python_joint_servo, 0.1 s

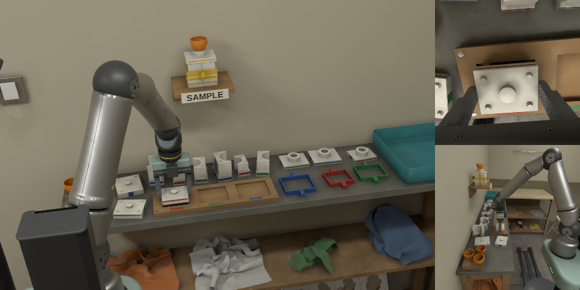R joints 43 23 17 116 -9 42 -21, 432 -217 45, 0 0 -100, 1 -100 0, 79. Torso joints 475. Base. Camera -901 -217 936, 87 -9 -49, -14 -99 -6
arm.servo_j([0.750, 0.408, 0.290, 2.020, -0.165, 0.740, -0.375])
arm.gripper.move(0.079)
torso.move(0.475)
base.move(0.000, 0.000, 0.000)

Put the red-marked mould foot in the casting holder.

arm.servo_j([0.743, 0.428, 0.282, 2.028, -0.175, 0.710, -0.367])
arm.gripper.move(0.070)
